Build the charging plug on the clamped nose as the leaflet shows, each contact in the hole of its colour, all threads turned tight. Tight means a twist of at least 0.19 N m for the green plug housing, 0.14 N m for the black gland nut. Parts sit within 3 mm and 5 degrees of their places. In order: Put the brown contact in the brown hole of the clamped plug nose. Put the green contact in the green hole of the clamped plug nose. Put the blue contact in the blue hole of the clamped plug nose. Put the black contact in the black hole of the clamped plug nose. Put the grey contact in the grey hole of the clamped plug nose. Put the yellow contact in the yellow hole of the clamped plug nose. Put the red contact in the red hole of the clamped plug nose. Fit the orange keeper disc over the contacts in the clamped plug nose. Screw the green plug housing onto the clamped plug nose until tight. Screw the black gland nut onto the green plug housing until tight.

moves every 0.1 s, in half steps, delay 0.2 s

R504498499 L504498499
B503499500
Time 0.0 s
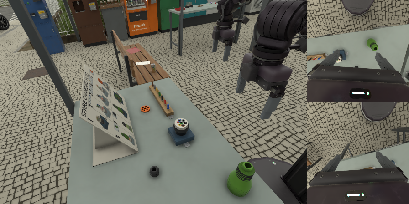C539 R575585441500600500511500401110e644508470 L564579340500600500511500401110e629505299

B510496500
R499500498 B520492501
L496504500 B529489502
B537486502
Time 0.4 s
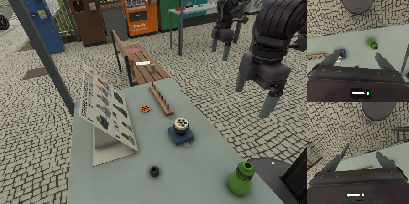C539 R571585442500600500512500401110e640508471 L561578341500600500511500401110e625505300

B542484502
B545483502
B545483502
B543483502
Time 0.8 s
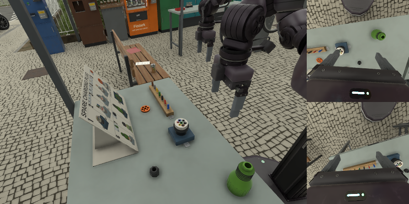C539 R550586446500600500512500401110e620508476 L540579345500600500512500401110e606505304

B539485502
B534487502
B526490501
B517493501
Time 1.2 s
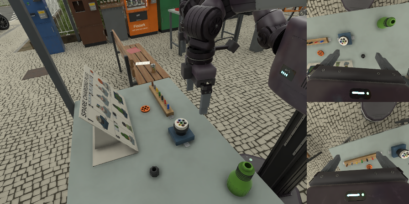C539 R530586450500600500513500401110e602508480 L521579349500600500513500401110e589505308

hold
hold
hold
hold
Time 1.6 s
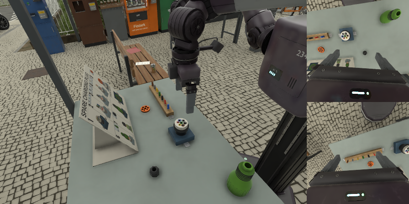C539 R528585451500600500513500401110e598508482 L518579350500600500513500401110e585505309

hold
hold
hold
hold
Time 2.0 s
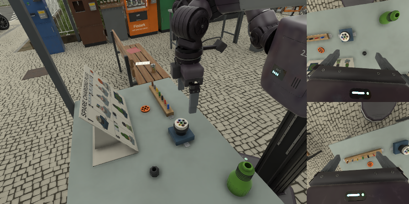C539 R528586451500600500513500401110e597508481 L518579350500600500513500401110e584505310

hold
hold
hold
R500500500
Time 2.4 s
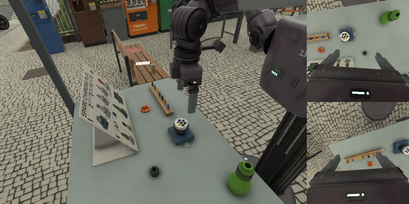C539 R528585451500600500513500401110e597508481 L519579350500600500513500401110e585505309

R500498504498500501500
R499494513497498503500
R497492520496498506500
R496490527494496507500
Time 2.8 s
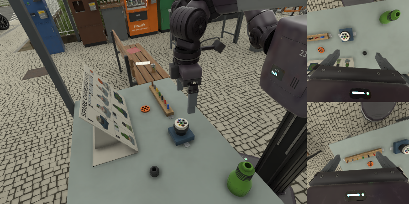C539 R527585452499600499514499401110e598509482 L518579350500600500513500401110e584505309

R494490535494496507500
R493492542493494509500
R491494549492494512500
R493496552490492513500e528524528
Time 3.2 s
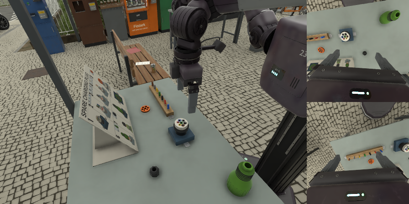C539 R525583460494600493517494402110e602512487 L518579350500600500513500401110e584505309

R494500556488490513500
R495506558489488515500
R495514558490486517500
R496520555490482517500
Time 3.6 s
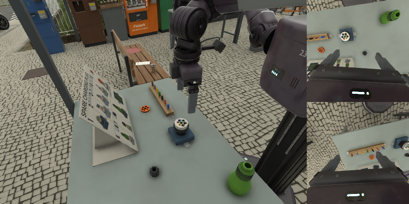C539 R523584473484597483526488404110e609520494 L518579350500600500513500401110e584505309

R495530552490480517500
R492540546490478517500e510564530
R491548536490474519500e501574530
R485556523491470521500e495576526
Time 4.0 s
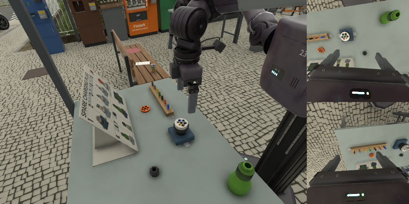C539 R521591485475593472542484411110e614532501 L519579350500600500513500401110e584505309

R482564509494468522500e488574520
R477570496495464521500e478576515
R471570481498460522500e465578510
R464570465501456523500e454574503
